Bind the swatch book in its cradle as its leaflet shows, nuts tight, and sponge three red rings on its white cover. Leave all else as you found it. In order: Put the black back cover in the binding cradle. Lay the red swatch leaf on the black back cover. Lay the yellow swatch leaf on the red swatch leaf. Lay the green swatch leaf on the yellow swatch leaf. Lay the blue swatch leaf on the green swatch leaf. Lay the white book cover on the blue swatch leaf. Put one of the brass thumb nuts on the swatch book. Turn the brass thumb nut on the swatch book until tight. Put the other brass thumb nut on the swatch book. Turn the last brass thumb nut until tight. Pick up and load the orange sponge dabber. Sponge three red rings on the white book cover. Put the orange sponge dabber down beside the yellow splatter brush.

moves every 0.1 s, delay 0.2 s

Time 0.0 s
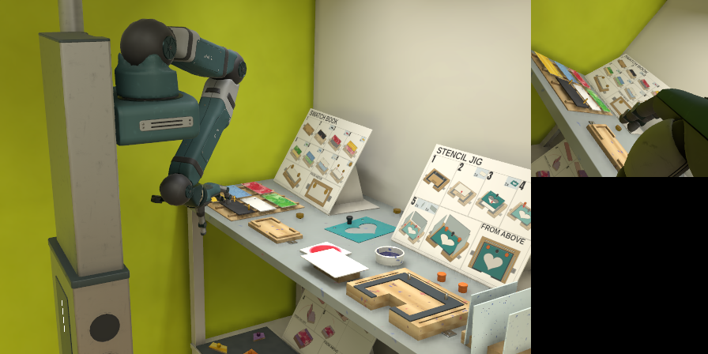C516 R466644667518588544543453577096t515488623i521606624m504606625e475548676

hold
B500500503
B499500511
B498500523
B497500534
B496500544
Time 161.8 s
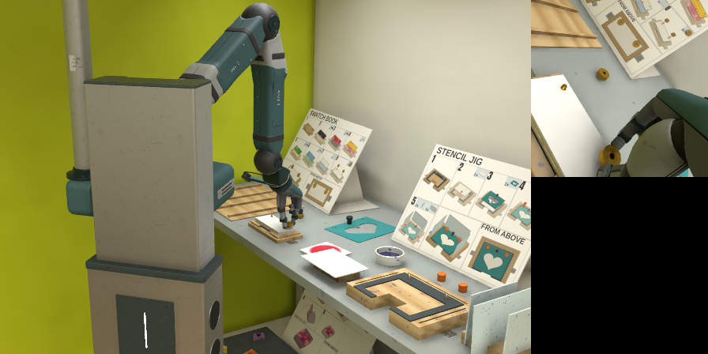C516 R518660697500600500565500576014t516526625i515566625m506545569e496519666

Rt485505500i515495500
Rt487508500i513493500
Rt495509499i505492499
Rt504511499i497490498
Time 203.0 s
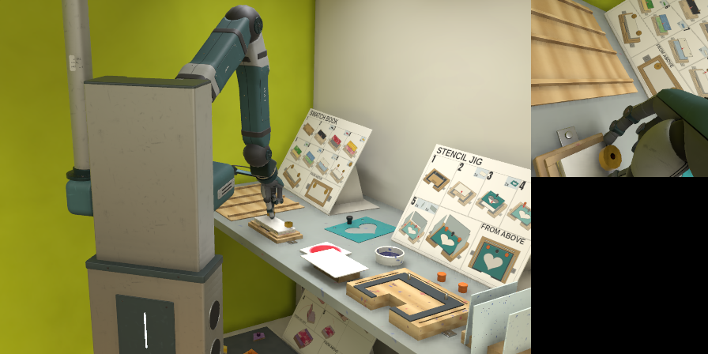C516 R505660719500600500549500587008t499529624i530560625m506545570e485521675

Rt510512498i493488496
Rt510506499i495492497
Ri495492497
Rt510505499i495493497
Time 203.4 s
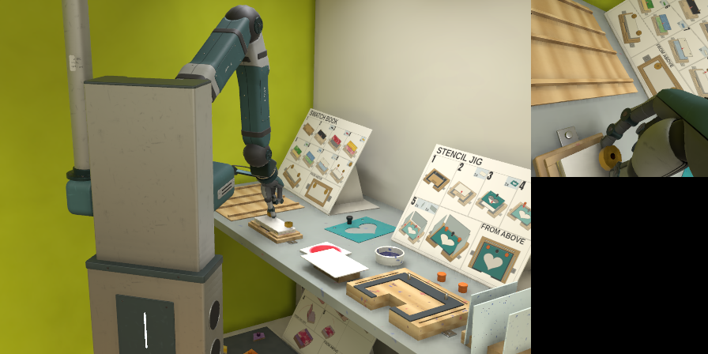C516 R505660719500600500549500587000t502535624i528556625m506545570e485521675

Rt511506498i494493496
Rt511507498i494492496
Rt512508497i494492496
Rt511510497i495491496
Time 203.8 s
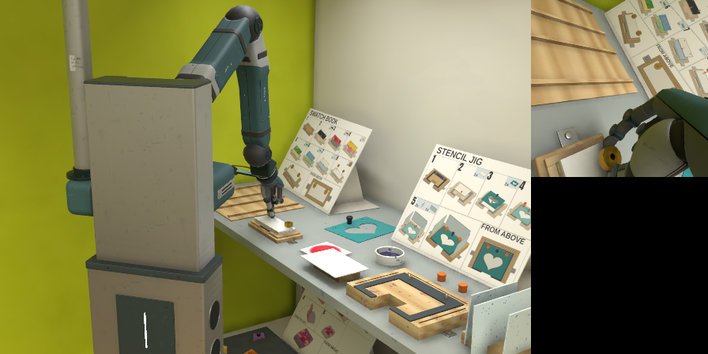C516 R505660719500600500549500587006t506531624i523559625m506545570e485521675

Rt510511497i496490497
Rt509512497i498490497
Rt503498500i497502500
Rt502495500i499505500
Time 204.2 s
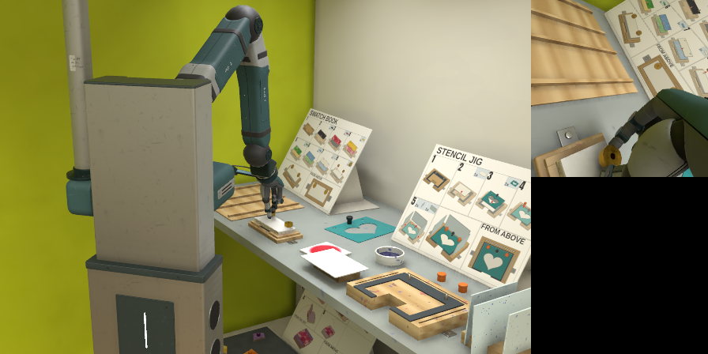C516 R505660719500600500549500587009t513528624i517561625m506545570e485521675

Rt500496500i500505500
Rt495498500i505503500
Rt489502500i511498500
Rt486506500i514494500
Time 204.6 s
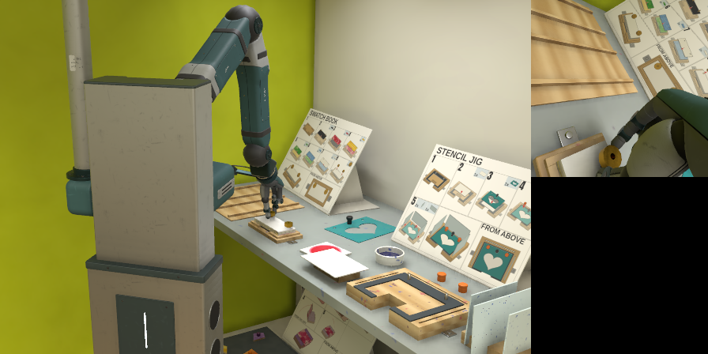C516 R505660719500600500549500587016t513524624i517566625m506545570e485521675

Rt489508499i510492499
Rt496509499i503492499
Rt504511499i496490498
Rt509512499i493488497
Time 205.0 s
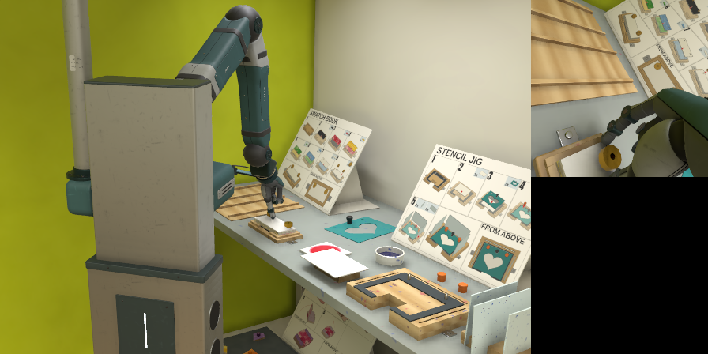C516 R505660719500600500549500587005t499531624i530558625m506545570e485521675

Rt510507500i494491498
Rt510506499i495492497
Rt510506499
Rt511506498i495492496
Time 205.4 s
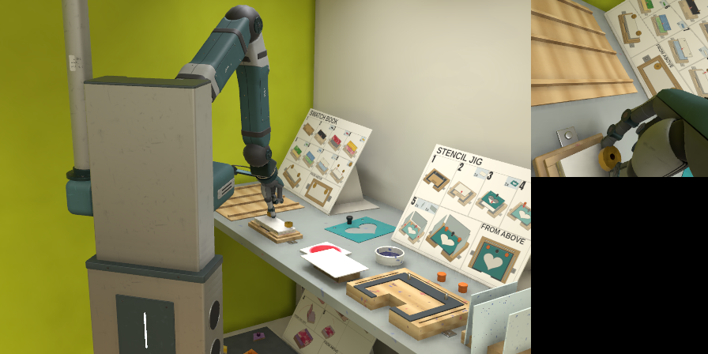C516 R505660719500600501549500587001t503534624i527557626m506545570e485521675

Rt511507498i494492496
Rt512508498i494492496
Rt512509497i495491496
Rt511511497i495490496
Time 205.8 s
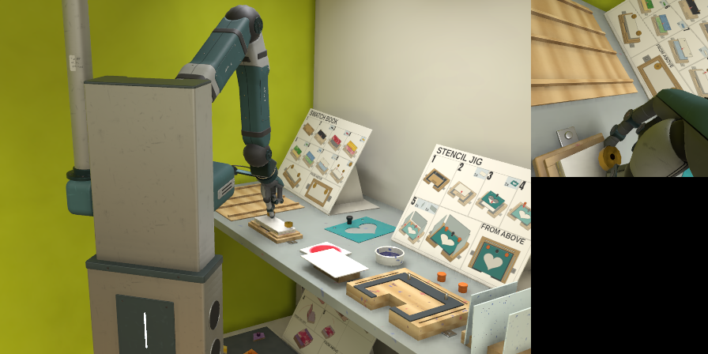C516 R505660719500600501549500587007t506530624i522560625m506545570e485521675

Rt510512496i497490496
Rt504500500i497501500
Rt502497500i499504500
R500500500t502496500i500505500
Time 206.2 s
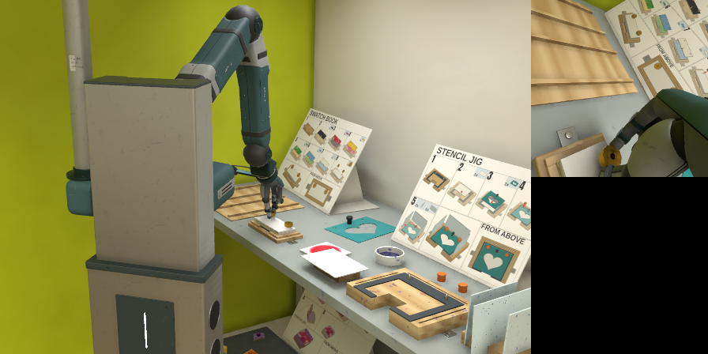C516 R505660719500600500549500587010t513528624i516562625m506545570e485521675

Rt498497500i503503500
Rt492500500i509500500
Rt487505500i513496500
Rt487508500i513493500
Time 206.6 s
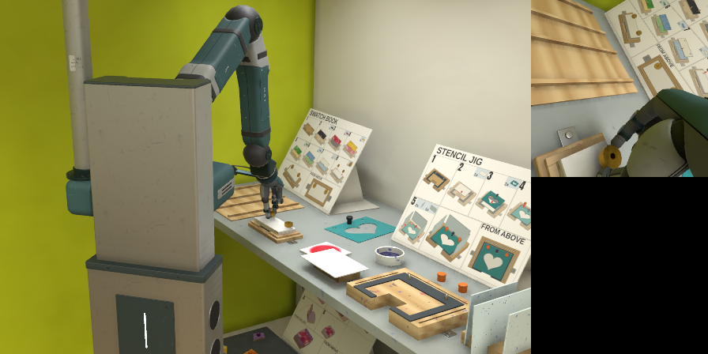C516 R505660719500600500549500587016t511524624i519566625m506545570e485521675

Rt493508499i506492499
Rt502510499i499491498
Rt508511499i494488497
Rt509511499i493489497
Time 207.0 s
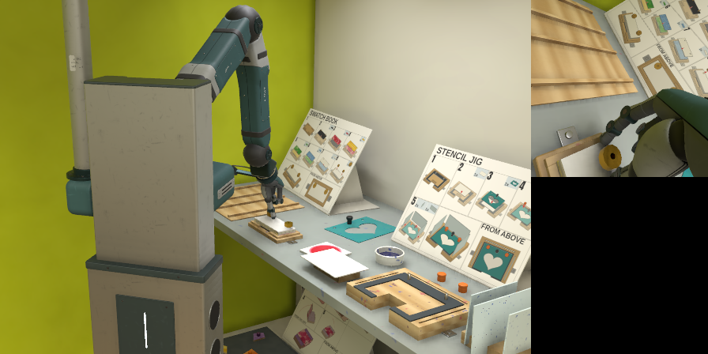C516 R505660719500600500549500587003t500533624i530557625m506545570e485521675

Rt509507499i494492497
Rt510506499
Ri495492496
Rt511507498i494492496
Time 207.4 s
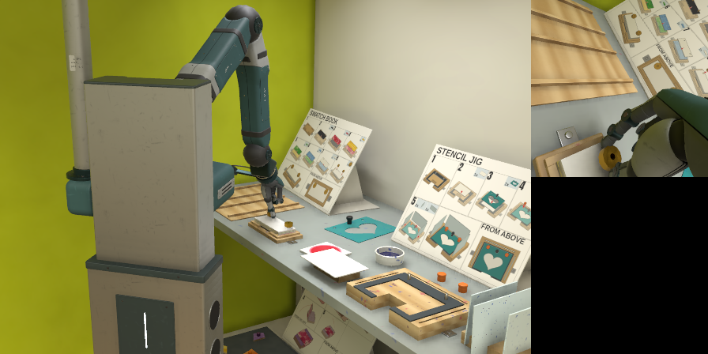C516 R505660719500600500549500587002t503533624i527557625m506545570e485521675

Rt512508497i494492496
Rt512509497i494492496
Rt512510497i495491496
hold
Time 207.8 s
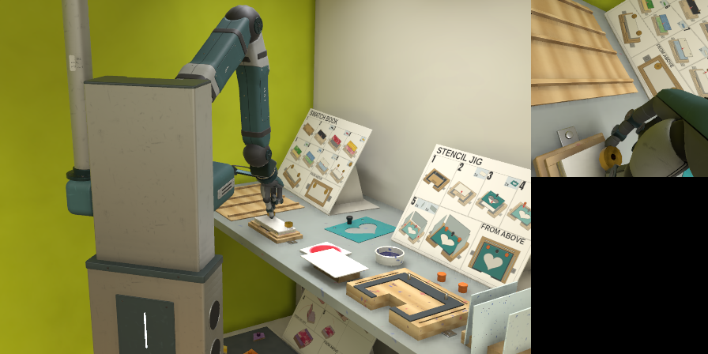C516 R505660719500600500549500587008t508529624i521560625m506545570e485521675

hold
Rt503498500i499503500
Rt502496499i499505500
Rt499496499i500505500
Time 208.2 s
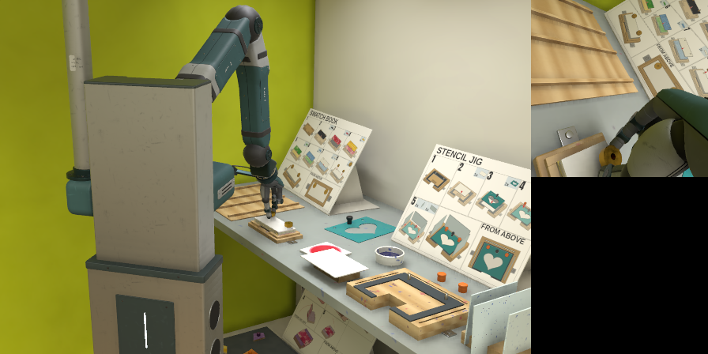C516 R505660719500600500549500587010t514528624i516562625m506545570e485521675

Rt494498500i506502500
Rt487503500i511497500
Rt486507500i514493500
Rt490508500i509492500
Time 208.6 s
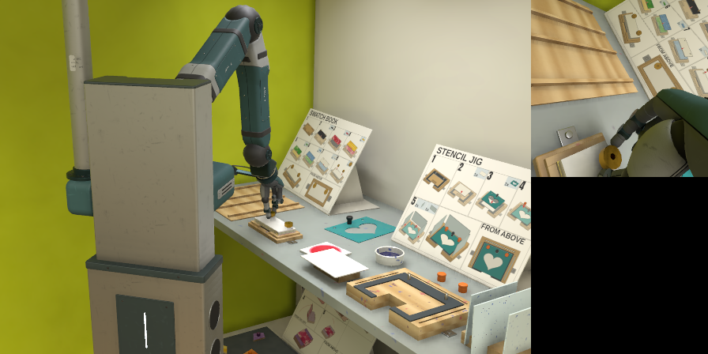C516 R505660719500600500549500587015t509524624i522566625m506545570e485521675

Rt498509500i502492499
Rt506511500i495490498
Rt510512499i493488497
Rt510507500i494492498
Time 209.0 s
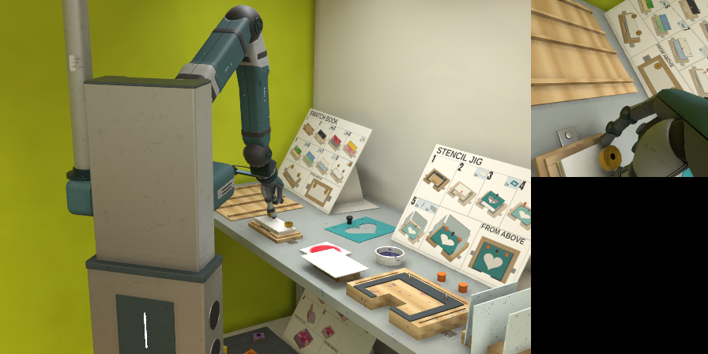C516 R505660719500600500549500587001t501534624i529556625m506545570e485521675

Rt510506499i495492497
Rt510506498
Rt511507498i495492496
Rt511508498i494492496
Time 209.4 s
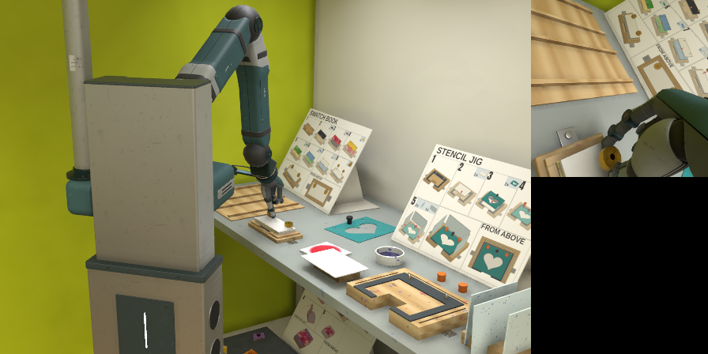C516 R505660719500600501549500587003t503533624i526557625m506545570e485521675

Rt512508498i494492496
Rt512510497i494491496
Rt511511496
Rt510512496i497490496
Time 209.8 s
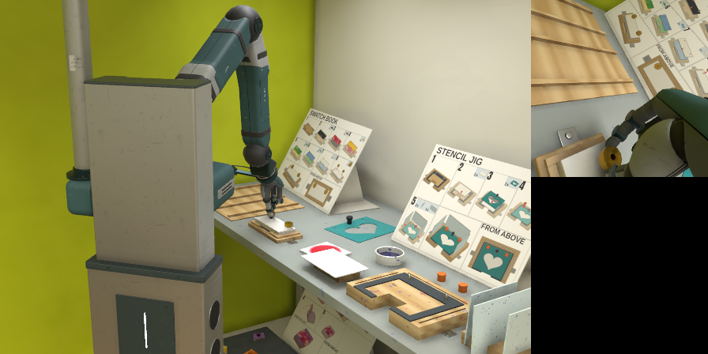C516 R505660719500600500549500587008t509529625i520560625m506545570e485521675

Rt504499500i498502500
Rt502496500i499504500
Ri501505500
Rt496498500i504503500
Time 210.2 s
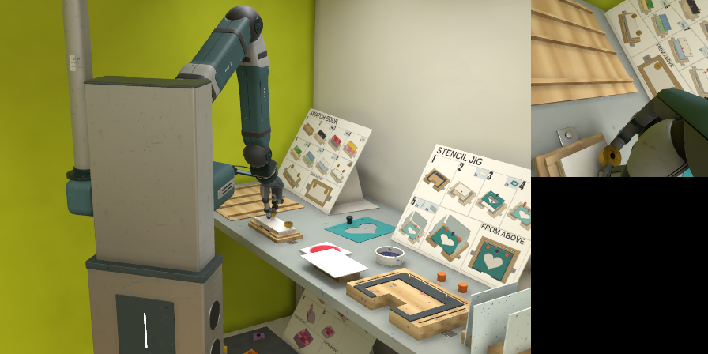C516 R505660719500600500549500587013t514526624i516563625m506545570e485521675

Rt490501500i509499500
Rt486505500i513495500
Rt488508500i512493500
Rt495509499i505492499
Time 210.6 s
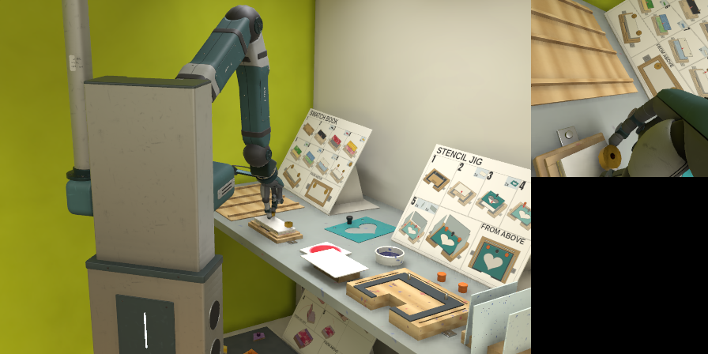C516 R505660719500600500549500587014t505525624i525564625m506545570e485521675

Rt504511499i498490498
Rt509512499i493488497
Rt511507500
hold
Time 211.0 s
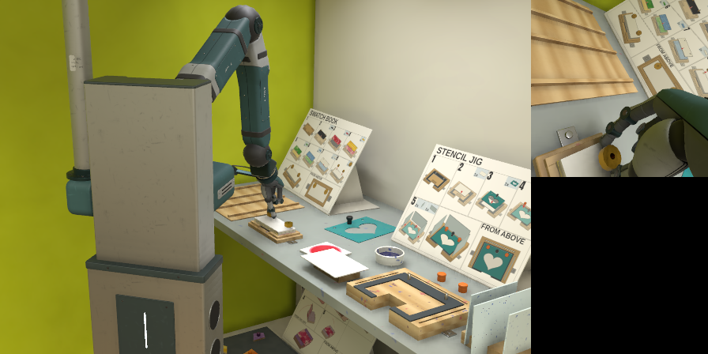C516 R505660719500600500549500587001t501534624i529557625m506545570e485521675

Rt510506499i495492497
Rt510507498i494492496
Rt511507498i493492496
Rt512508497
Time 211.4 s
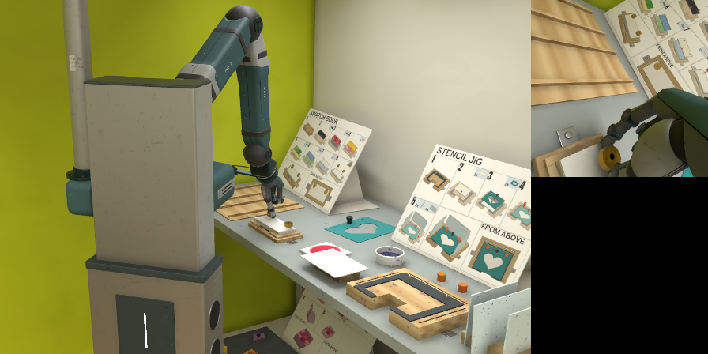C516 R505660719500600501549500587003t504533624i526558626m506545570e485521675

Rt512509497i494491496
Rt512510497
Ri497489496
Rt505499500i497501500
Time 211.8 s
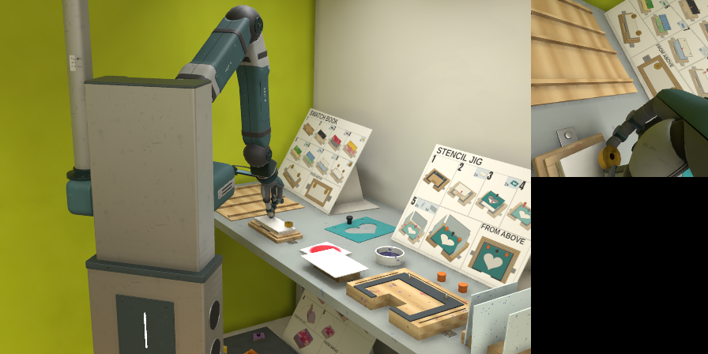C516 R505660719500600501549500587008t510529624i518561625m506545570e485521675

Rt503497500i498503500
Rt503495500i499505500
R500500500t500497500i502503500
Rt494499500i508501500
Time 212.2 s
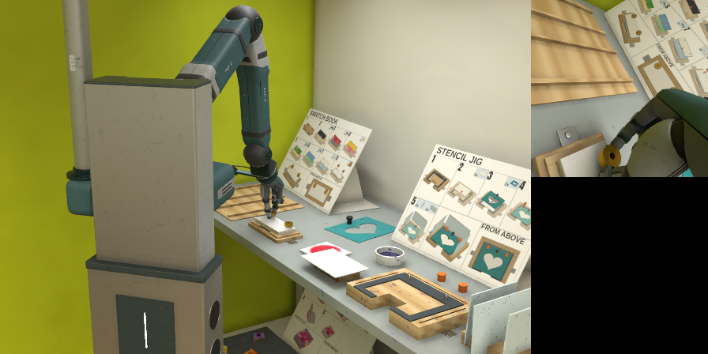C516 R505660719500600500549500587013t513526624i515564625m506545570e485521675

Rt487504500i512496500
Rt486507500i513493500
Rt491508499i508492499
Rt500510499i501491498
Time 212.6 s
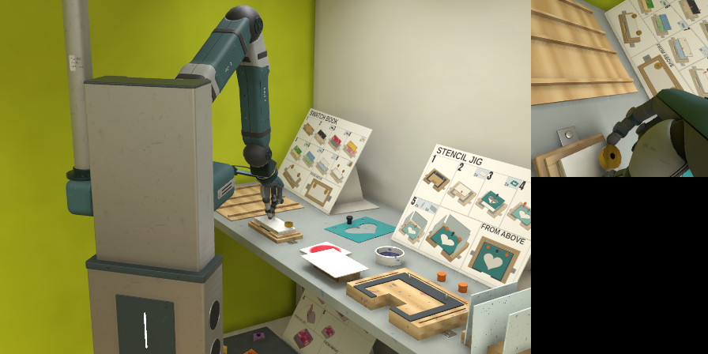C516 R505660719500600500549500587011t503527624i527563626m506545570e485521675

Rt508511499i495489497
Rt510511499i493488497
Rt510506500i494491497
Ri494492497
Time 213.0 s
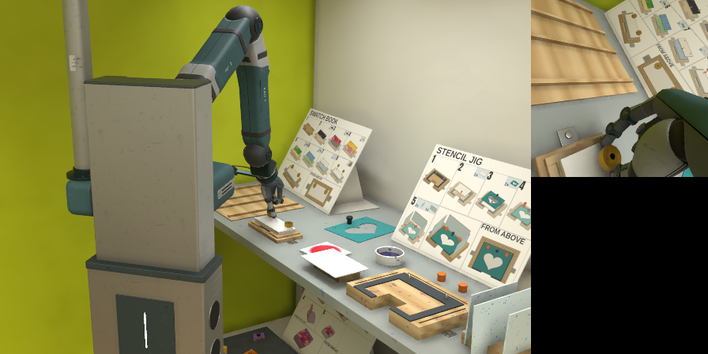C516 R505660719500600500549500587001t502535624i529556625m506545570e485521675

Rt511506499i494492496
Rt512507498i494492496
Rt512507498i494492496
Rt512508497i494491496
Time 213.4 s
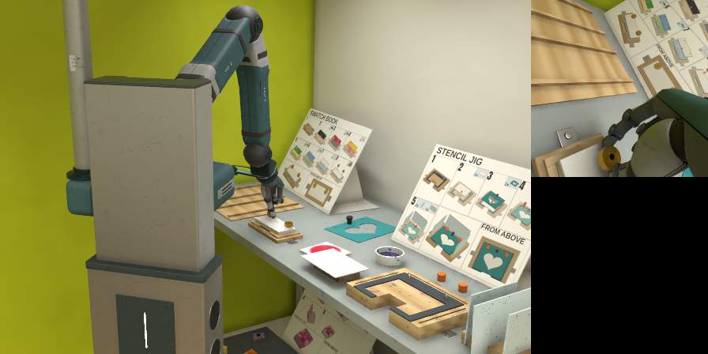C516 R505660719500600501549500587004t504532624i525559625m506545570e485521675

Rt512509497i495490496
Ri496489496
Rt508512497i498489496
Rt503498500i498502500
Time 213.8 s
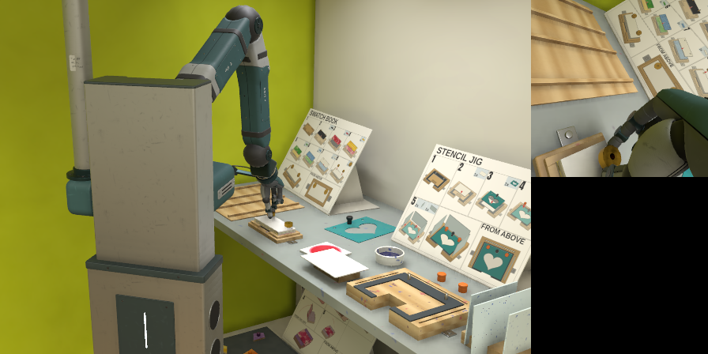C516 R505660719500600500549500587009t512529624i518561625m506545570e486521675

Rt501495500i499505500
Rt500495500i501505500
Rt495498500i506502500
Rt489502500i511498500
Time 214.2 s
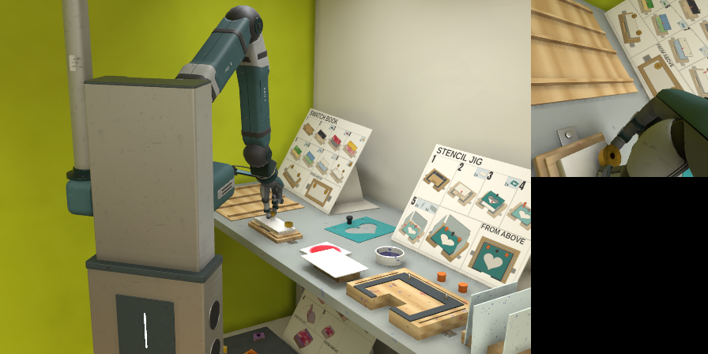C516 R505660719500600500549500587015t514525624i516565625m506545570e485521675

Rt485506500i513494500
Rt489508499i510492499
Rt496509499i503492499
Rt505511499i497490498
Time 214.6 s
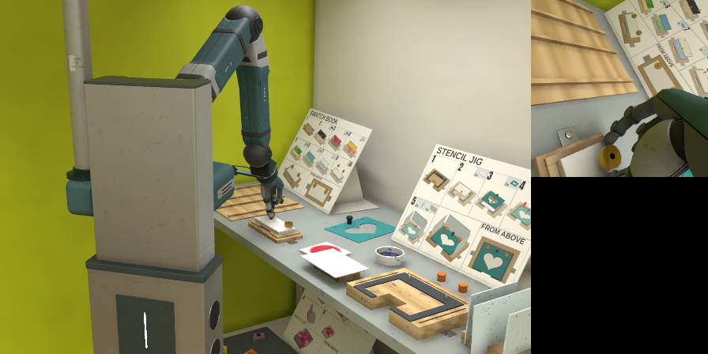C516 R505660719500600500549500587009t500529624i529561625m506545570e485521675

Rt509512499i493488497
Rt510507500i494491497
hold
Rt510506499i495493497
